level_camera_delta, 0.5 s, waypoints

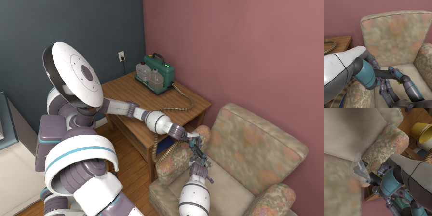R 278 1051 638, 55 17 82, -55 81 20, 31, tips 21 30 153, 29 83 154, 6 80 153. L 247 1011 670, 30 90 -31, -63 -6 -77, 25, tips 21 -32 153, 28 -79 154, 6 -75 155. Base. Camera 1797, 0 68 73, 100 0 0

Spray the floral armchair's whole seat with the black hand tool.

R533505458492500493485t500536488i500476492m500496499 L532506462493500494485t507465487i501523491m500509496 B500500500
